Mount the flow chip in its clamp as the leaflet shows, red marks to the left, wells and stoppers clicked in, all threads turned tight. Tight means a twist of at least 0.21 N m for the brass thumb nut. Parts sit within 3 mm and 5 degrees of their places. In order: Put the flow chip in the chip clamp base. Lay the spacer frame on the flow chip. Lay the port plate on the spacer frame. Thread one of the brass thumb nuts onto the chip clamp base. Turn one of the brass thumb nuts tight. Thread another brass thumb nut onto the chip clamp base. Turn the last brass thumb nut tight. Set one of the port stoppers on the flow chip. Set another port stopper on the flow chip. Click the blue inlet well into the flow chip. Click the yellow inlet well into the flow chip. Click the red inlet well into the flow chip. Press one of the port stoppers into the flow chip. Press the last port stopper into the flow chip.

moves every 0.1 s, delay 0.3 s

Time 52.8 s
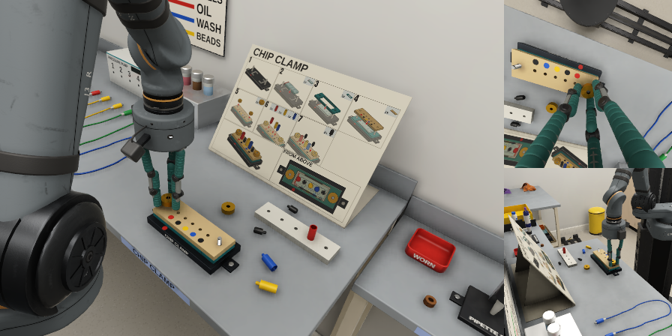C535 R470614379500600500400500498027e461500336

R500500500500560500500
R501500500500560500500
R501500500499560500500
R501500500499561499500
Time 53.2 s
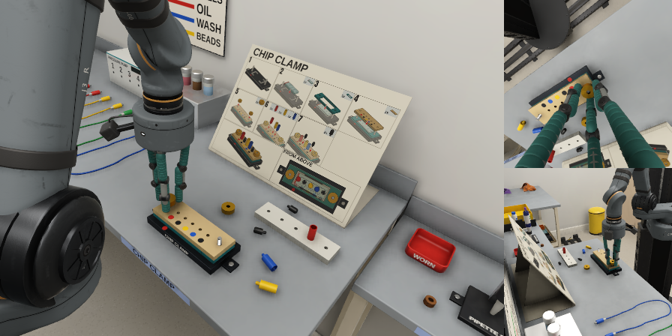C535 R470614379500600500436499577027e461499336

R501500500499561499500
R501500500500561499500
R501500500500561499500e499500501
R501500500499560500500
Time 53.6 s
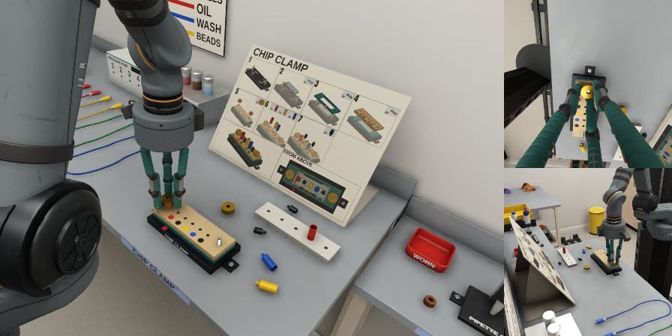C535 R469614379500600500508500600027e459499338

R501500500500560500500
R501500500499560499500
R501500500499560499500
R501500500499556499500
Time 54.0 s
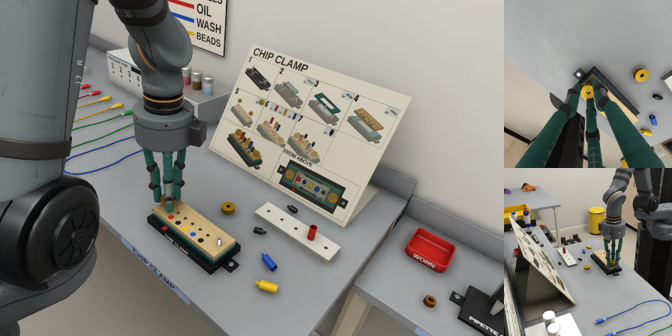C535 R469614379499600501583500555027e458498338

R501500499499536500500
hold
hold
hold
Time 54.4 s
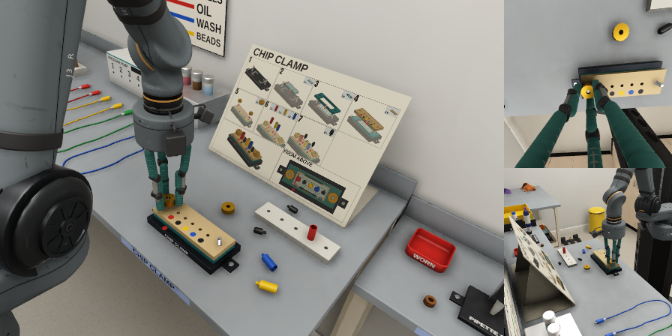C535 R470614379500600500599501484027e456497340

R501500499500475500510
R501500499500450500500
R501500500500440500500
R500500500500439500500e506503497
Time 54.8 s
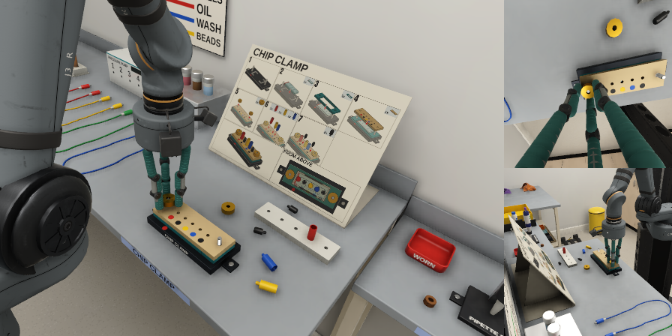C535 R470614379500600501600500495028e457497340

R499500500500440500500
R500500499500440500500
R500500500500440500500
R499500501500440501500
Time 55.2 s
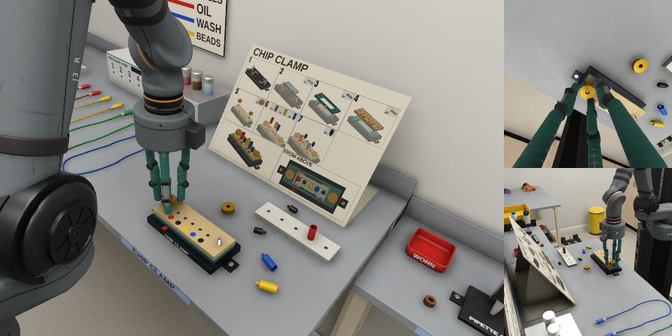C535 R470614379500600500566500575037e459498338

R500500500500440501500
R500500500500440501500
R500500500500441500500
R500500500500440500500e504503496
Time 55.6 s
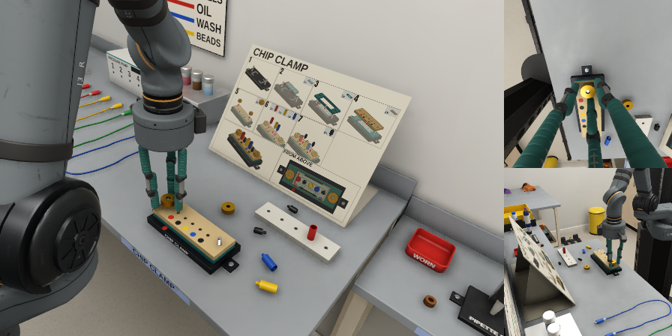C535 R470614379500600500471500596037e460499338

R500500500500439501500
R500500499500439501500
R500500500500440501500
R500500501500440500500
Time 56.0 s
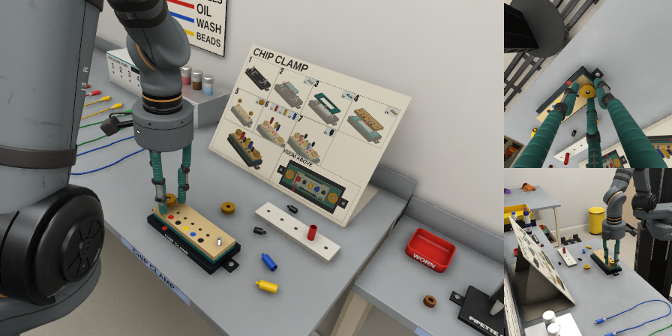C535 R470614379500600500407500537037e461500337

R501500500500439500500
R500500500500439501500
R500500500500440501500
R500500500500441500500
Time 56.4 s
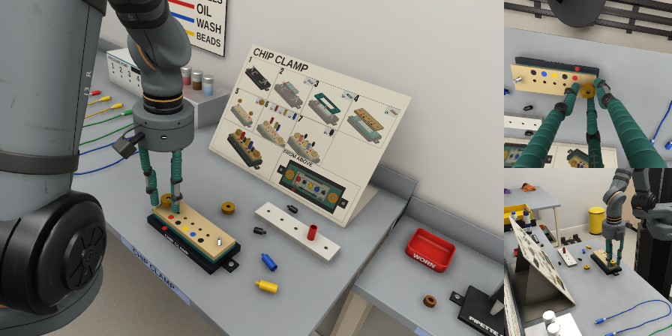C535 R470614379500600500408500460037e461500336

R500500500500440500500
R500500500500440500500
R500500500500439501500
R500500500500448501483e503503497
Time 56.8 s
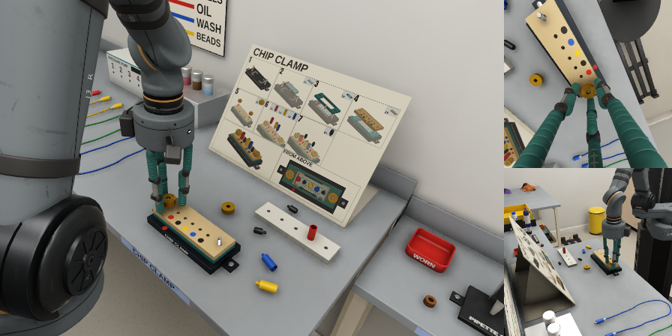C535 R470614379500600500473500404037e462501336

R500500500500490500500
R500500500500534499500
R500500500500556499500
R501500500500561500500
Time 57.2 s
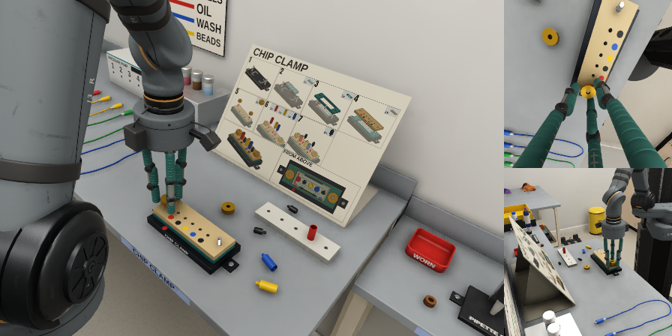C535 R470614379500600500524500403029e462502335

R501500500500561500500
R501500500500561500500
R501500500500561500500e501500499
R501500500500561499500
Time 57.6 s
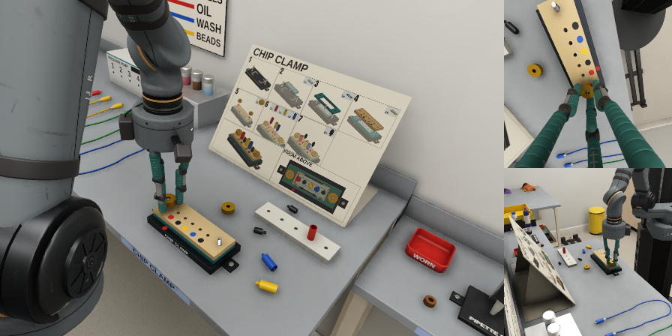C535 R470614379500600500450500414027e462501336

R501500500500561499500
R501500500500561500500
R501500500500560500500
R501500499499560500500
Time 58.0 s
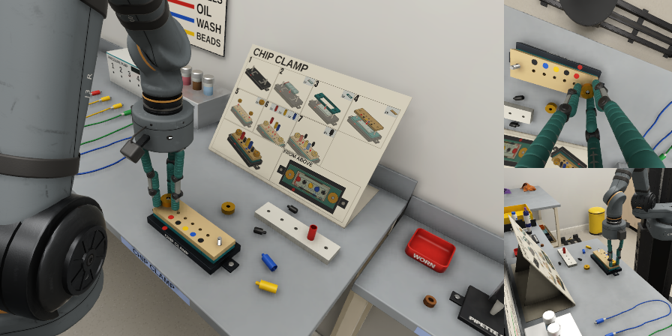C535 R469614379500600500401500487027e461500336

R501500499499560500500
R501500499499561500500
R501500499499561500500e500500501
R501500499499560500500
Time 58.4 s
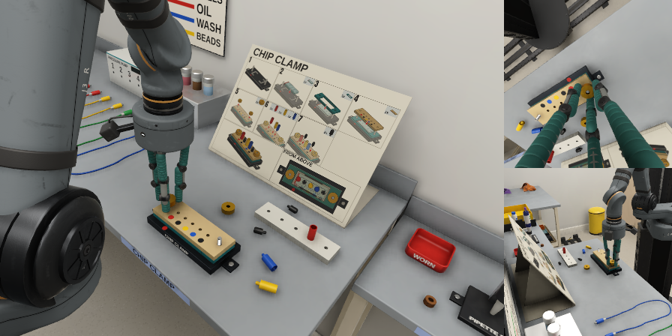C535 R470614379500600500436500577027e460499337

R501500499499560500500
R500500499499560500500
R500500499499561500500
R500500499499560500500
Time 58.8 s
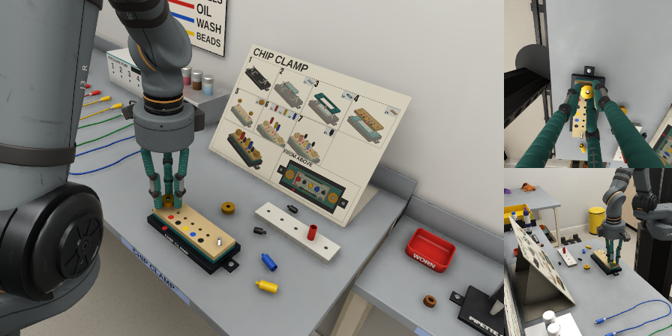C535 R470615379500600500508500600027e460499338

R500500499499560500500
R500500499499561500500e498500502
R500500500499561500500
R500500500499556500500
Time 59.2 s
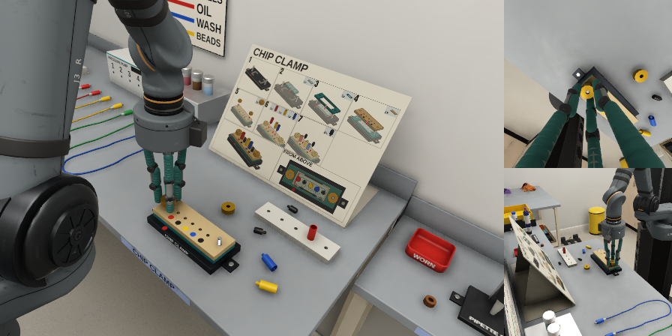C535 R470615379500600501589500546027e458498339

R500500500499535500500
R500500500499512500500
R500500500499502500500
hold
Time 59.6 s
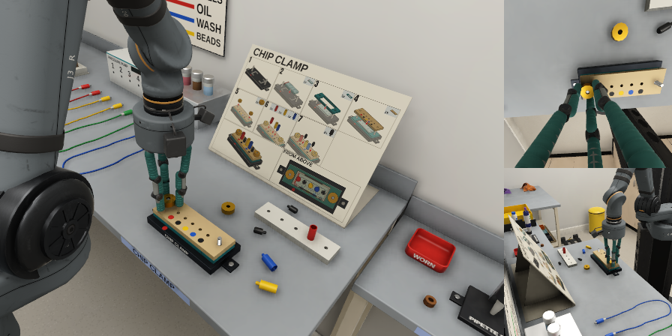C535 R470615379500600501599500484027e457498339

R500500500499496500510
R500500500500475500500
R500500500500453500500
R500500500500442500500
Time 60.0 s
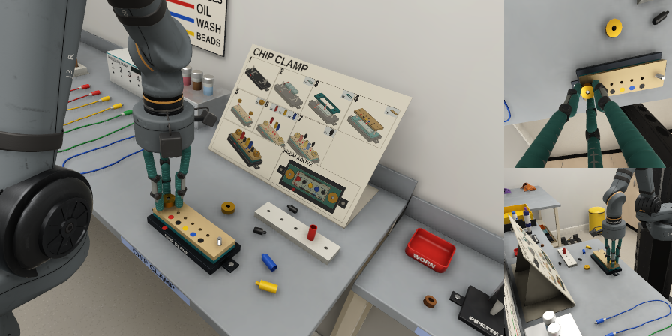C535 R470615379500600500599500484028e457498340

R500500500500440500500
R500500500500440500500
R500500500500439501500e507503496
R500500500500440501500
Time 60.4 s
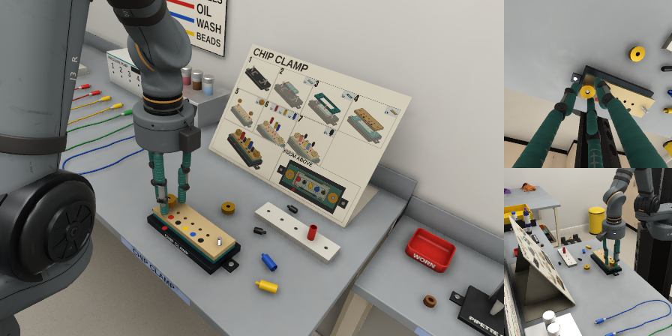C535 R470615379500600500581500558037e458498339

R500500500500440501500
R500500500500440500500
R500500500500440500500
R500500500500439501500
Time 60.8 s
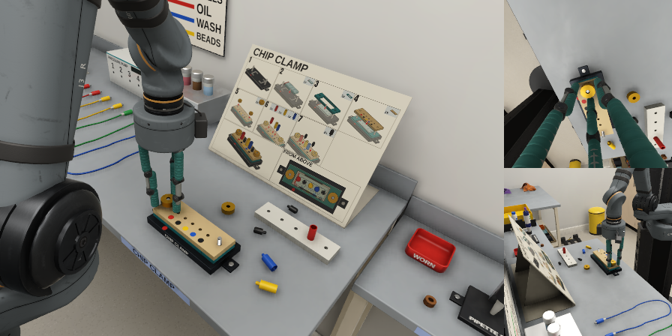C535 R470615379500600500504500600037e460499338

R501500500500440501500
R500500500500440501500
R500500500500440500500
R500500500501439500500
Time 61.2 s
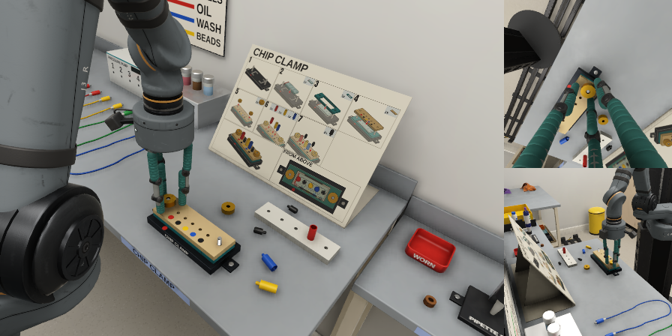C535 R470615379500600500425500566037e460500337

R500500500500439501500
R500500499500440501500
R500500500500440500500e503503497
R500500500500440500500
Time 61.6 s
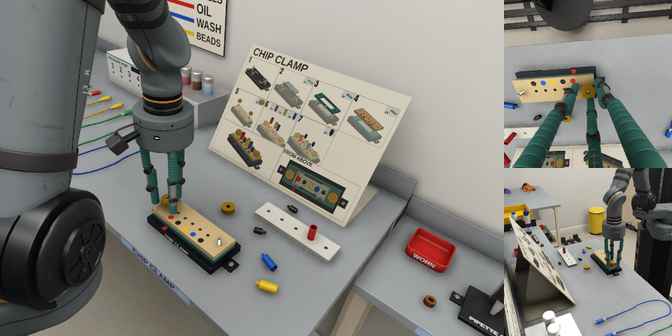C535 R470615379500600500404500471037e461500336

R500500500500440500500
R500500500500441501500
R500500500500441500500
R500500500500440500500
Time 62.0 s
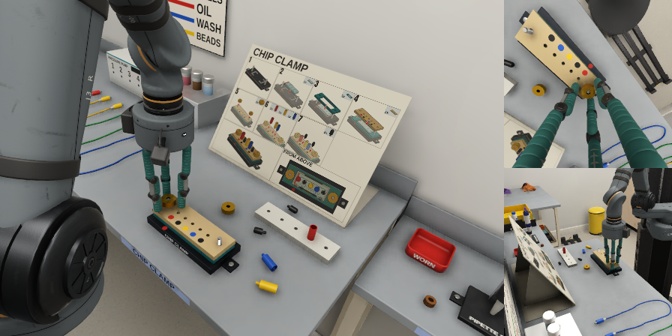C535 R470615379500600500453500412037e462501335

R500500500500447500483
R500500500500489500500
R500500500500535500500
R500500500500557500500e501501499
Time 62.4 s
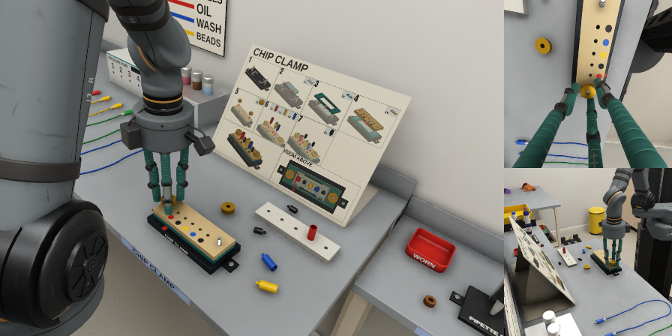C535 R470615379500600500538500407033e462501335

R500500499500561500500
R500500499500561500500
R500500499499560500500
R500500499499560500500
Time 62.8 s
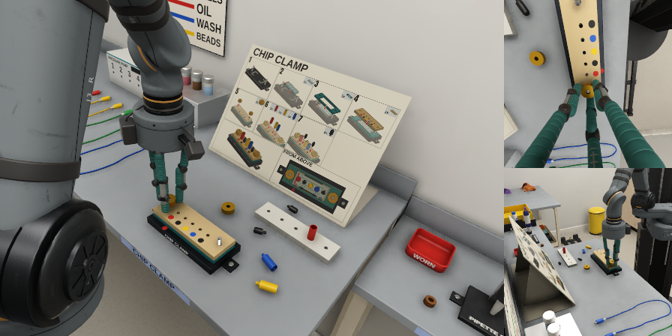C535 R470615379500600501459501409027e462501335

R500500499499561500500
R500500500499561500500
R500500500499560500500
R500500500500561500500e500500501
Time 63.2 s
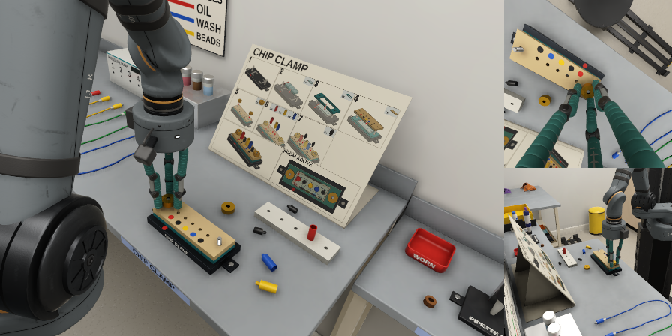C535 R470615379500600500406500465027e461500336

R500500500500560500500
R500500500500560500500
R500500500499560500500
R500500500499560500500
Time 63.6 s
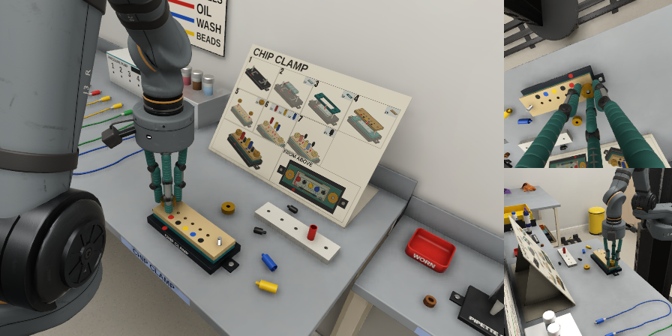C535 R470615379500600500414500551027e461500337

R500500500500561500500
R501500500500560499500e499500502
R501500500499560500500
R501501500499561500500
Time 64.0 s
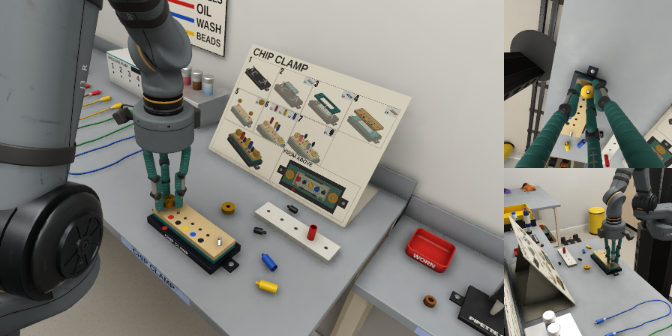C535 R470615379500600500498500600027e460499338

R501501500499560499500
R501501500499560499500
R501501500499560499500
R501501500499561499500
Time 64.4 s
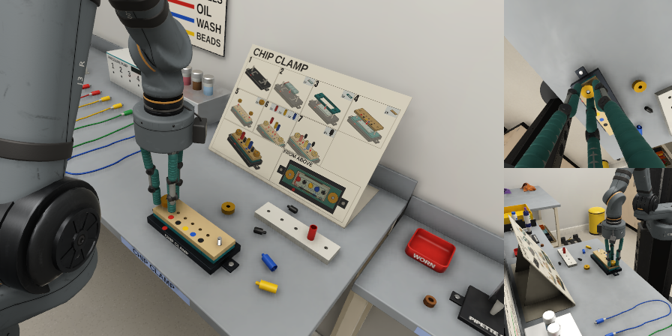C535 R470615379499600500569500572027e459498339

R501501500499557499500e497500502
R501501500499535500500
R501501500499512500500
hold
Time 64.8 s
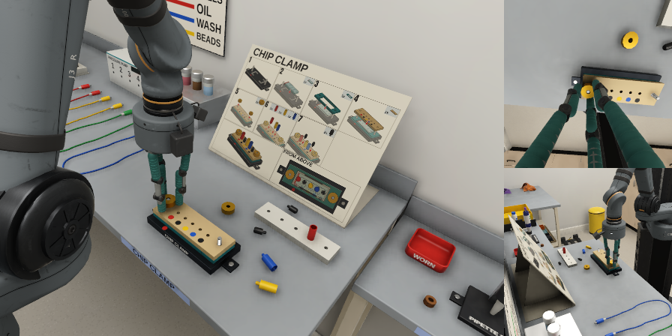C535 R470615379500600501600500493027e457498340

hold
R501500500500475500510
R501500500500450500500
R501501499500440500500
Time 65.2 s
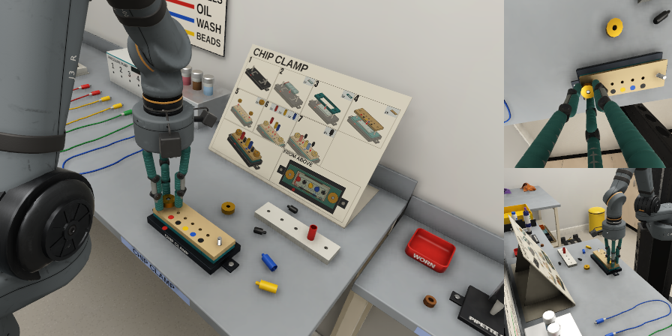C535 R470615379500600500598500482027e457498340

R500501499500438500500
R500500500500439500500
R500499501500439500500
R500500500500440500500
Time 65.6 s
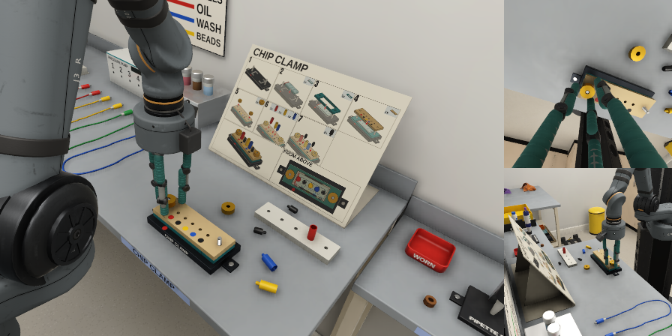C535 R470615379500600500581500558037e459498339

R500500500500440501500
R500500500500440501500
R500500500500440500500e505503496
R500500500500439500500
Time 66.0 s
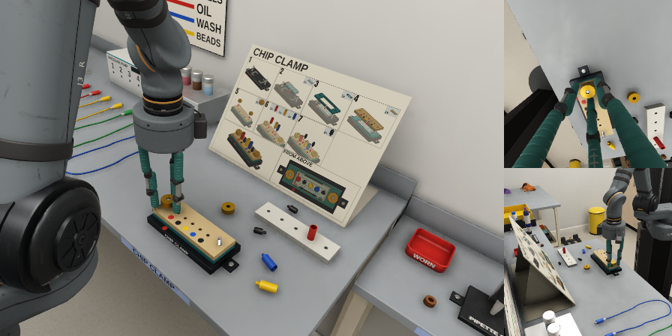C535 R470615379500600500505500600037e459499338

R500500499500439501500
R500500500500441501500
R500500500500439501500
R500500500500440500500
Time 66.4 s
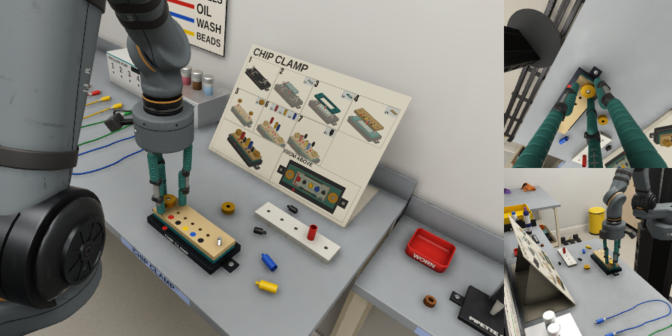C535 R470615379500600500418500557037e461500337

R500500500500440500500
R500500501500440501500
R500500500500440501500
R500500500500440500500
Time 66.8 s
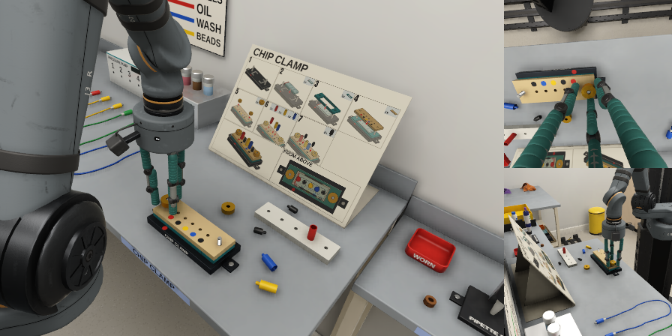C535 R470615379500600500402500482037e461500336

R500500500500439500500
R500500500500439500500e502503496
R500500500500440501500
R500500499500441501500
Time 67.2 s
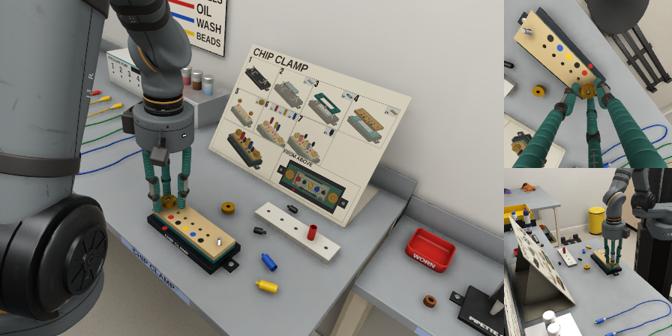C535 R470615379500600500453500412037e462501336

R500500501500448500483
R500500501500489500500
R500500500500534500500
R500500500500557500500
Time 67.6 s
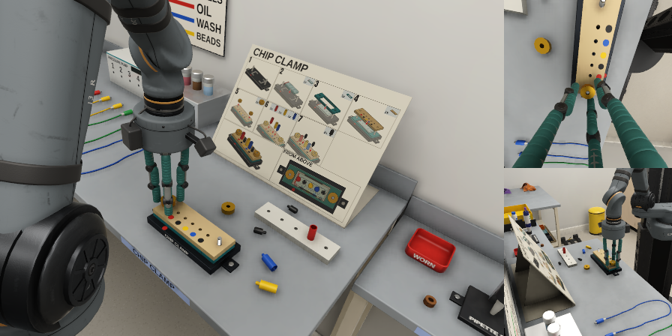C535 R470615379500600500535500406037e462502335

R501500500500561499500
R501500499500560499500
R501500499500560500500e501501499
R501500499499561500500
